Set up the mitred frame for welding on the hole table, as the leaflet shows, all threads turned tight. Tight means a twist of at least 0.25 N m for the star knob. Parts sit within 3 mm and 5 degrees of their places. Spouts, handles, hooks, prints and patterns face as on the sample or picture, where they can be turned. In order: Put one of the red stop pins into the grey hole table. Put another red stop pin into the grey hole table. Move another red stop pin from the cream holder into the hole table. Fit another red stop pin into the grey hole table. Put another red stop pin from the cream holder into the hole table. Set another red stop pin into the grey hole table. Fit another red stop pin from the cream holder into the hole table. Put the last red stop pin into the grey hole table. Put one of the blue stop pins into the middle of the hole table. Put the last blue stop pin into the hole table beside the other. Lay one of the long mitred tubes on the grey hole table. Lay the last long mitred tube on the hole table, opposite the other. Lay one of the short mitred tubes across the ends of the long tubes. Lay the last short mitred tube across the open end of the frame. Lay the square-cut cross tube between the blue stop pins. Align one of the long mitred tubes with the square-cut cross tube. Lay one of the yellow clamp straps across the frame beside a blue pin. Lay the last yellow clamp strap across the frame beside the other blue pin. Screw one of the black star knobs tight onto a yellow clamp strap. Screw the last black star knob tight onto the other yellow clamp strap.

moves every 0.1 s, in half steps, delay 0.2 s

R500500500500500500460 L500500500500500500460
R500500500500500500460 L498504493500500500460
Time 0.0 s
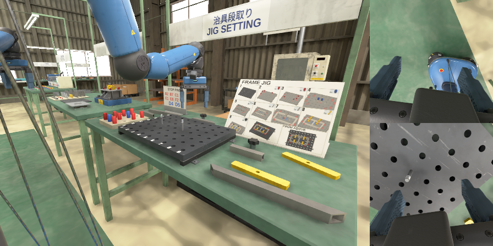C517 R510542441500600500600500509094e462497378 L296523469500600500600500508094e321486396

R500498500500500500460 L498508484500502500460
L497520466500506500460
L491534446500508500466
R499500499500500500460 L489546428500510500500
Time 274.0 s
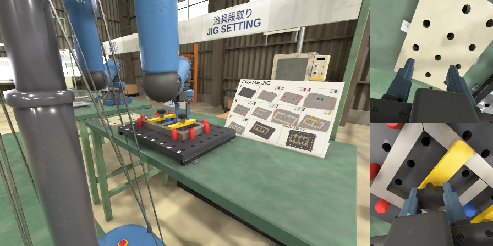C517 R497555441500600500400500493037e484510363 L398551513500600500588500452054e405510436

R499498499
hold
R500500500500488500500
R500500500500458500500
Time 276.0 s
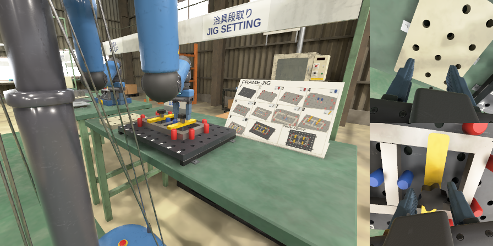C517 R496555441500600501593500464051e484510363 L398551513500600500588500452054e405510436

R500498500500398500500
R500500500500398500500
R500500500499398499500
R500500500499398499500
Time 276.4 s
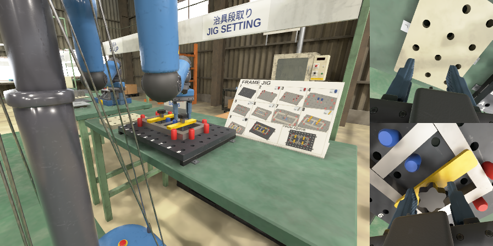C517 R497555441500600500592500540051e484510363 L398551513500600500588500452054e405510436

R500500500500398500500
R500500500500398500500
R499498499500398500500
R499498499500398500500
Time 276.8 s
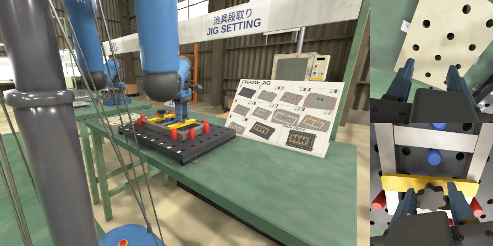C517 R497555441500600500538500593051e484510363 L398551513500600500588500452054e405510436

R500500500500404500500
R500500500500412500500
R500500500500432500500
R500500500500464500500
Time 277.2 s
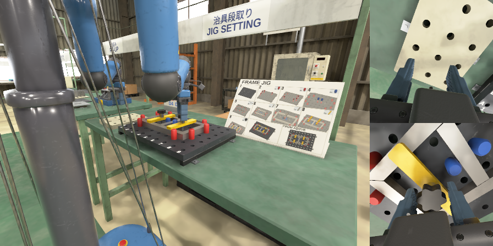C517 R496555441500600500465500594051e484510363 L398551513500600500588500452054e405510436

hold
hold
R500498500500500500460
R500498500500500500460
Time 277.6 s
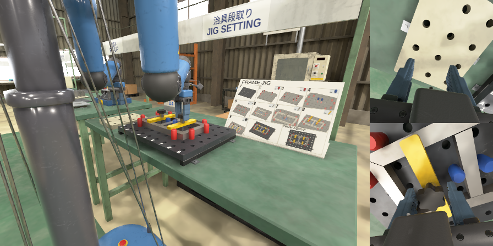C517 R496555441500600500444500583051e484510363 L398551513500600500588500452054e405510436

R500500500500500500460
R501500499500500500460
R500500500501500499490
R500500500501502499490
R500500500500504500490
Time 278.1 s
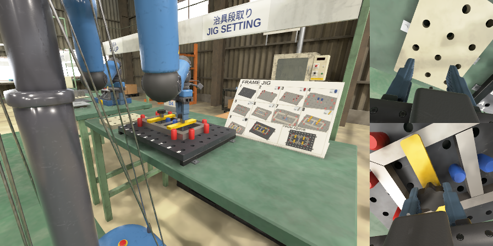C517 R497555441500600500444500583037e484510363 L398551513500600500588500452054e405510436

R500500500500526500500
R500500500501558499500
R500500500501582499500
R500500500501596499500
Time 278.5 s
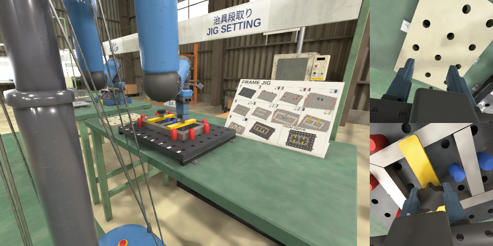C517 R497555441500600500451500587037e484510363 L398551513500600500588500452054e405510436

R500500500501600499500
R500500500501600499500
R500500500501602499500
R500500500501602499500
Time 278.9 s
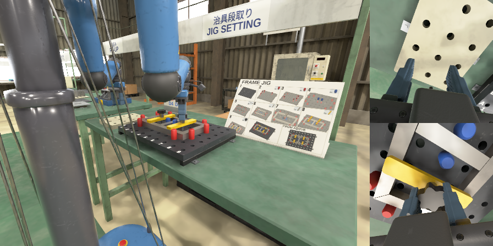C517 R497555441500600500517500598037e484510363 L398551513500600500588500452054e405510436

R500500500501602499500
R500500500501602499500
R500500500501602499500
R500500500501604499500
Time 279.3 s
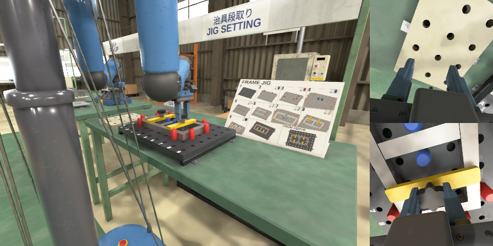C517 R497555441500600500581500559037e484510363 L398551513500600500588500452054e405510436

R500500500501604499500
R500500500501602499500
R500500500501602499500
R500500500501602499500
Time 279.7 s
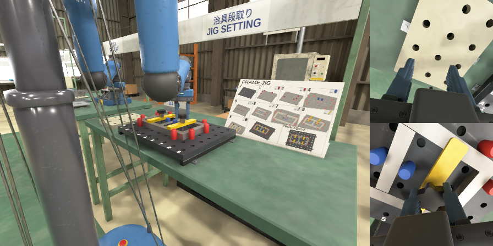C517 R497555441499600500599501485037e484510363 L398551513500600500588500452054e405510436

R500500500501602499500
R500500500501602499500
R500500500501602499500
R500500500501602499500
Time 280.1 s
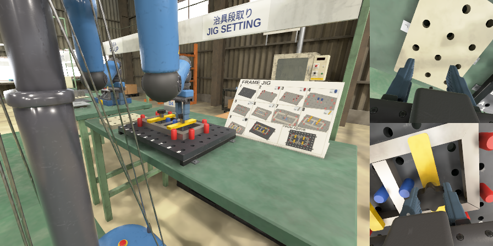C517 R497555441499600500560501420037e484510363 L398551513500600500588500452054e405510436

R500500500501602499500
R500500500501604499500
R500500500501604499500
R499500501501602499500
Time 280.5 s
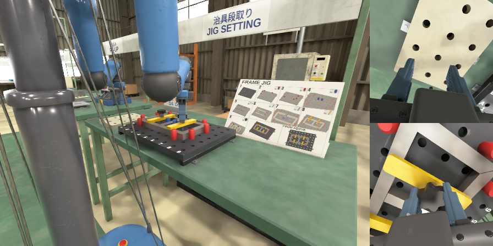C517 R497555441500600501488501401037e484510363 L398551513500600500588500452054e405510436

R499500501500602500500
R500500500500602500500
R500500500500594500500
R500500500500582500500
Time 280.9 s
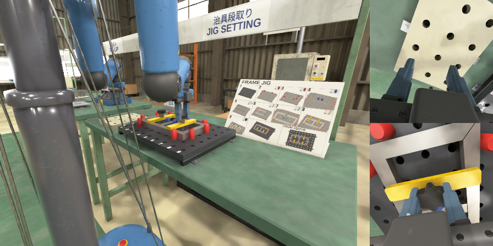C517 R497555441500600501421500438037e484510363 L398551513500600500588500452054e405510436

R500500500500552500500
hold
hold
hold
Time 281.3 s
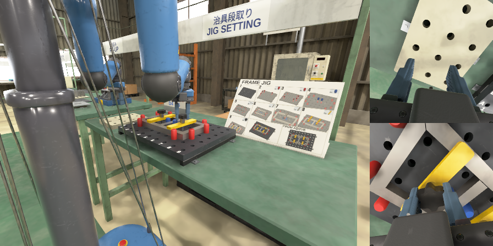C517 R497555441500600500400500492037e484510363 L398551513500600500588500452054e405510436

hold
hold
R499502501
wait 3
R500500500
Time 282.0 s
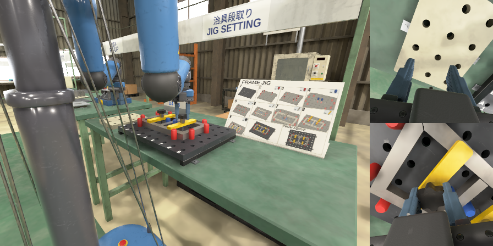C517 R497555441500600500400500493037e484510363 L398551513500600500588500452054e405510436

hold
hold
hold
R499500501500500500514
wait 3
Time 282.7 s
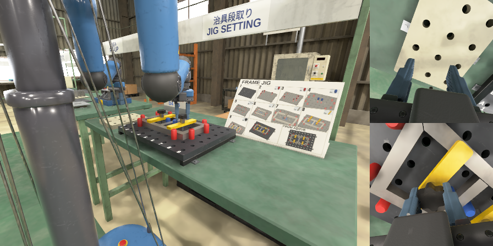C517 R497555441500600500400500493037e484510363 L398551513500600500588500452054e405510436

R500500500
hold
R501500499500494500500
R500500500500464500500
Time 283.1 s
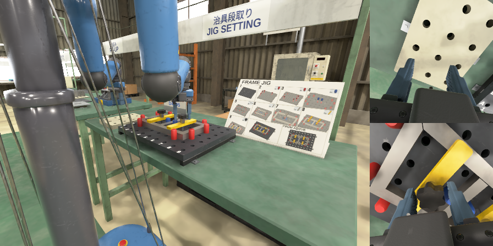C517 R496555441500600500400500493051e484510363 L398551513500600500588500452054e405510436

R500502500500434500500
R500500500500414500500
R499500499500402500500
R499500499500398500500
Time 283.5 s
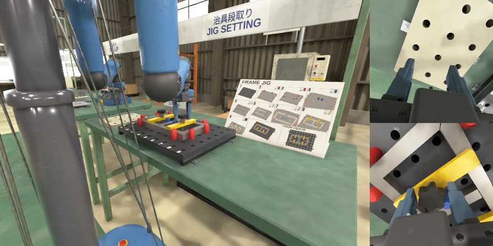C517 R497556441500600501409500459051e484510363 L398551513500600500588500452054e405510436

R500500500499398499500
R500500500499400499500
R500498500500398500500
R500498500500398500500
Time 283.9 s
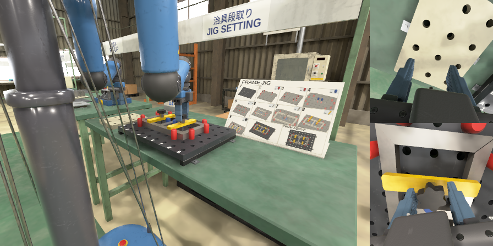C517 R496556441500600500463500407051e484510363 L398551513500600500588500452054e405510436

R500500500500398500500
R500500500500398500500
R500500500500398500500
R500500500500398500500
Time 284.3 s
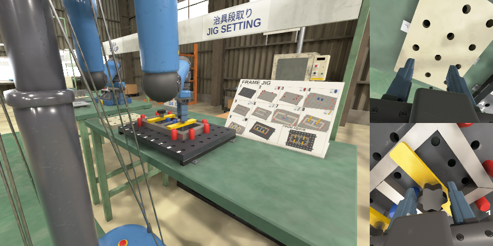C517 R496556441500600501538501408051e484510363 L398551513500600500588500452054e405510436

R501500499499398499500
R501500499499398499500
R500500500500398500500
R500498500500398500500
